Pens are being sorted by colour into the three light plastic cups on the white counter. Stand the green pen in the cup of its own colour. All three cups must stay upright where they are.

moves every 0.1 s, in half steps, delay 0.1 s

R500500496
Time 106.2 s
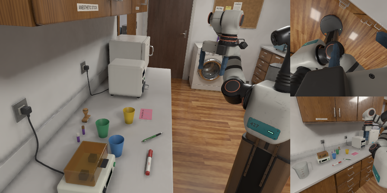C525 R583561440500600500438500578096e610537493

R500496496
R500488496e498490502
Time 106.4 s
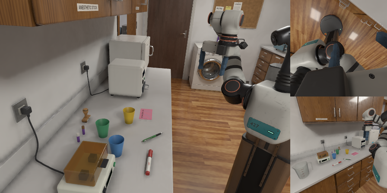C525 R583561440500600500438500578096e610537493

R502476496e496478502
R502466498e496466504
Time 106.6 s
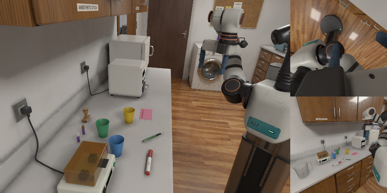C525 R583558440500600500438500578096e610534493

R500458498e498460502
R500450496e502456496
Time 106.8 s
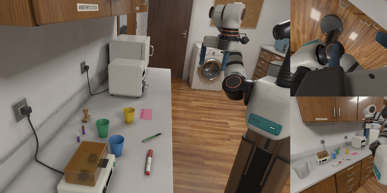C525 R583553440500600500438500578096e610529493

R500450496e502456496
R502458496e498460500
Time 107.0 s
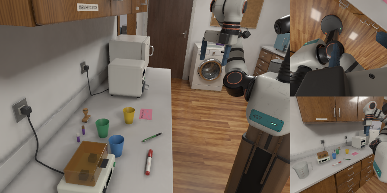C525 R583548440500600500438500578096e611524492

R500460496e496462502
R500460498e496462502
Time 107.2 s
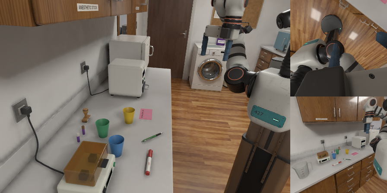C525 R584544440500600500438500578096e611522492

R500460498e496462502
R500458496e496462502
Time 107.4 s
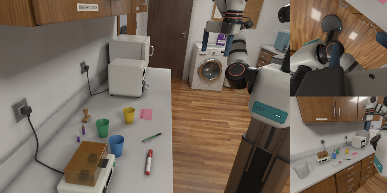C525 R583539440500600500438500578096e610515492

R500458496e496460502
R502460496e496460502
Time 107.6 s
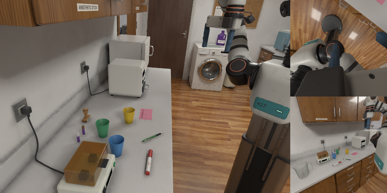C525 R583535440500600500438500578096e610513492

R502460496e498460502
R500458496e496460502
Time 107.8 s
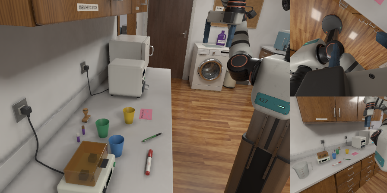C525 R584529440500600500438500578096e611506492

R500458496e496460502
R500458496e496460502
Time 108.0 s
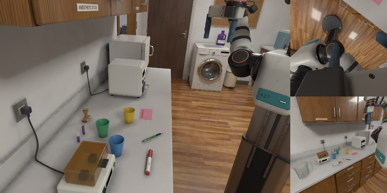C525 R583524440500600500438500578096e610501492

R500460496e496460502
R500462496e496462502
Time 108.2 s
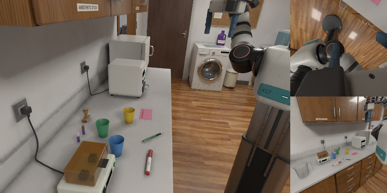C525 R583521440500600500438500578096e610498492

R500468496e494466505
R500478496e491476507
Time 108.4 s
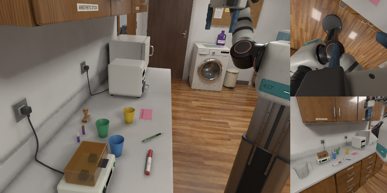C525 R583516440500600500438500578096e610492492

Re493488507
hold
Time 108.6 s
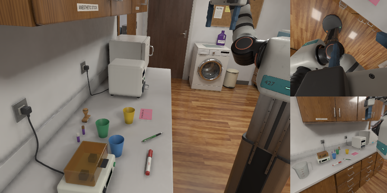C525 R583515440500600500438500578096e610491493

R502498496
hold
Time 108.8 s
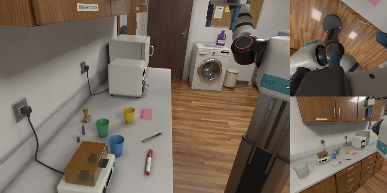C525 R583515440500600500438500578096e609491493

hold
hold
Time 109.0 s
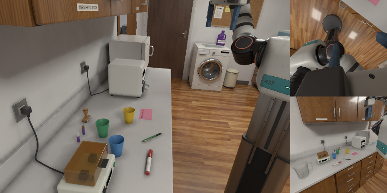C525 R584515440500600500438500578096e610490493

R493500493500502500500
R480504482494506497500
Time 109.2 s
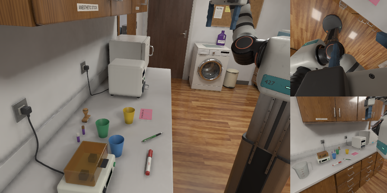C525 R583515440500600500438500578096e610490493

R460512464487512493500
R438524444481518490500
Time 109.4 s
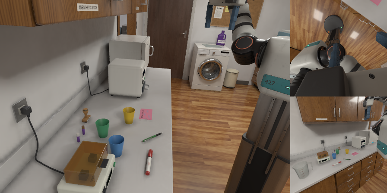C525 R579516437502600495442506581096e604490493

R421536424472528483500
R414550409467540473500
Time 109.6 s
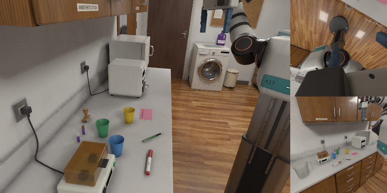C525 R573519431506599488447514584096e599490492

R411564399464550466500
R410576397465560458500
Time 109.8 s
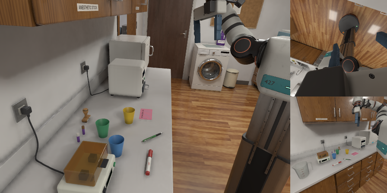C525 R561527418517594469470535589096e580496491

R415586403469568451500
R422594414472572447500
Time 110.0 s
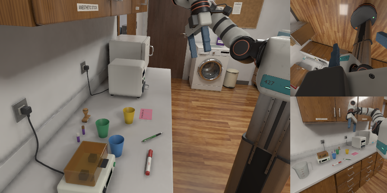C525 R551537407525585453501548588096e569505490

R430596429476574444500
R440596448482568446500
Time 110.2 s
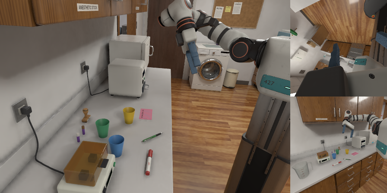C525 R545545401528576442527552581096e565510490

R452588465489558453500
R465570478494548464500
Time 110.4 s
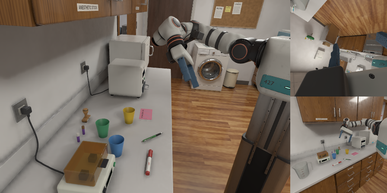C525 R538556396527567430556547568096e560521490

R481546488497532476500
R491522495499516488500
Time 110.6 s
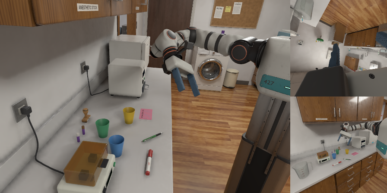C525 R535563394524562425572541556096e559529490

hold
hold
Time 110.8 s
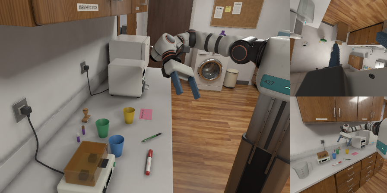C525 R534565394523561424576538553096e559532491

hold
hold
hold
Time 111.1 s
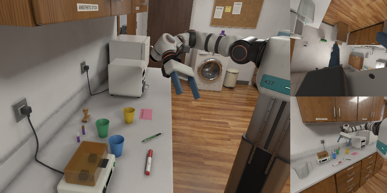C525 R534565394522561424576538553096e559532491

R504498496
hold
hold
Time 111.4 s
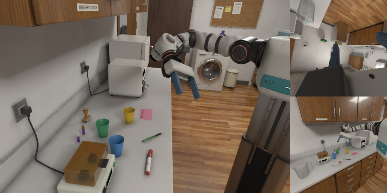C525 R534564394522561424575539553096e559532491

R502500496
hold
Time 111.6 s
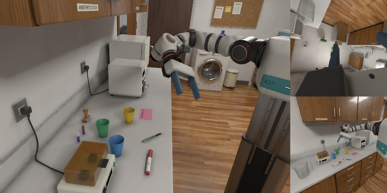C525 R534564394522561424575539553096e559531491

hold
R500502498502502500500
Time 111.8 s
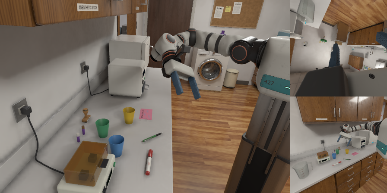C525 R534564394522561424575539553096e559531490

R490518497502510496500
R472546497503528490500
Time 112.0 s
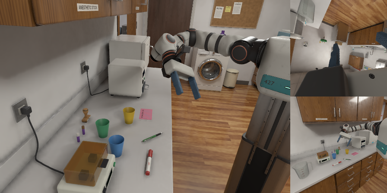C525 R534565394521561424577538552096e559531490

R450576503506548481500
R435606515507564475500
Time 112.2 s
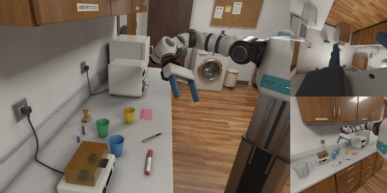C525 R530572394514561422585533541096e559535491

R427632534507578473500
R430652560507590471500e522550514
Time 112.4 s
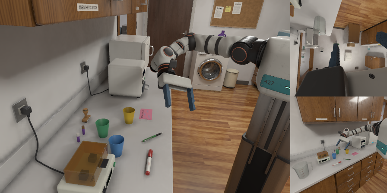C525 R524581395504562422593525525096e560537491

R441662589505596473500
R460660617504596477500
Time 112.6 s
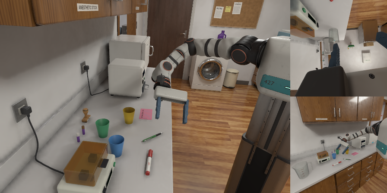C525 R514602404480565427598511483096e564546494

R483644637500592484500
R506622646497586492500e547522525
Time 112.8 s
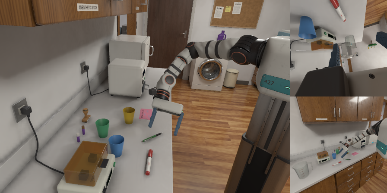C525 R511616414465567435590506457096e567548496

R524594646496574498500e543512523
R532566631496558502500e541504522
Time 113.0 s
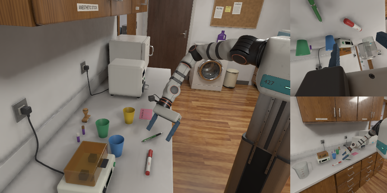C525 R511630430448568448571502430096e572551499

R534542607496544502500
R528524575496530502500
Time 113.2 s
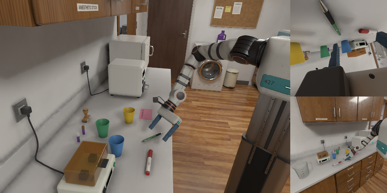C525 R514637445436566460554501416096e577552501

R516510540498516502500
R505504513502508502500
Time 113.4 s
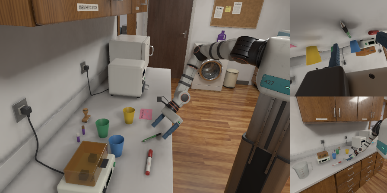C525 R518640455431564467542499409096e580551502

hold
R500498498500500500500
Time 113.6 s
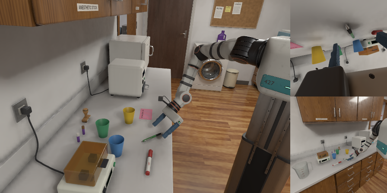C525 R518641456430564469540500408096e581552503

hold
R501502494500498500460
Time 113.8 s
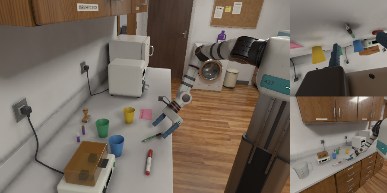C525 R518640456430564469540500409096e580551503

R506510485500494500460
R512518479500490500460
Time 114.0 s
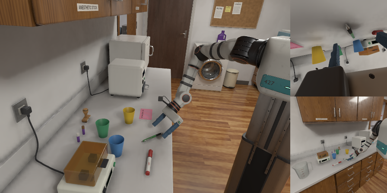C525 R518641455430564468542500409087e583554503

R513522474500486500460
R513522472500486500474
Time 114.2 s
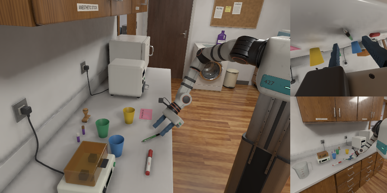C525 R519643454431564466544500410056e585556503

R510520479502490498500
R506516485
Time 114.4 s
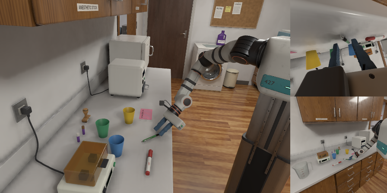C525 R521645451433564462549500413030e587560502

R505508491
hold
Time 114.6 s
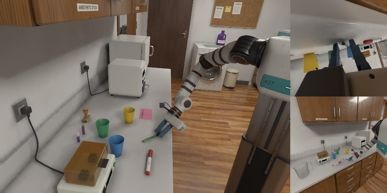C525 R521647450434564461551500414029e589563501

hold
R502502498500498500471
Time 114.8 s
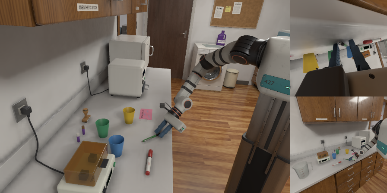C525 R521647449434564461551500414029e589563501

hold
hold
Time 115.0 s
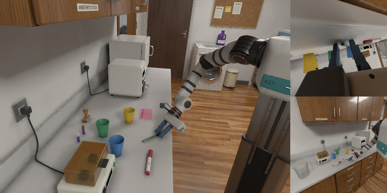C525 R521647449434564460551500414030e588562501

hold
hold
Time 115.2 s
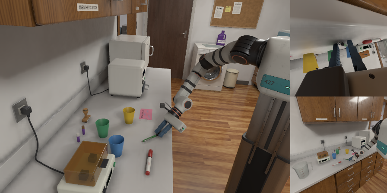C525 R522647449434564460551500414014e588562501

hold
R498500496500504498500
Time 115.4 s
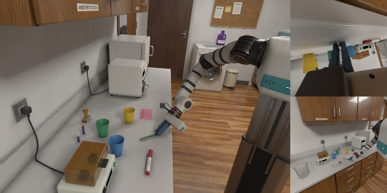C525 R522647449434564460551500414008e588562501

R490492497491514495500
R477482496481524492500
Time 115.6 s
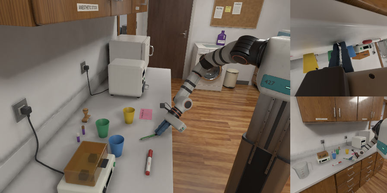C525 R521647450434564461549498413008e589563501

R467472496473534491500
R461466496465542492500
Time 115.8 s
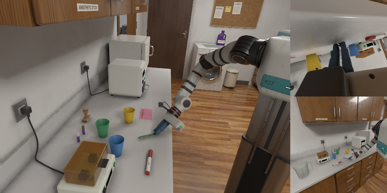C525 R519646449433564462542491410008e588562501

R456462499459548490500
R450458499457552491500
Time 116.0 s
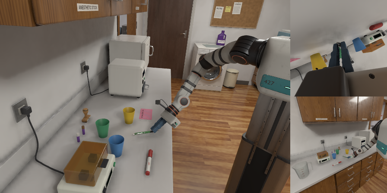C525 R515642449430562465527477406008e588563501

R447458498455552491500
R449460497455550491500
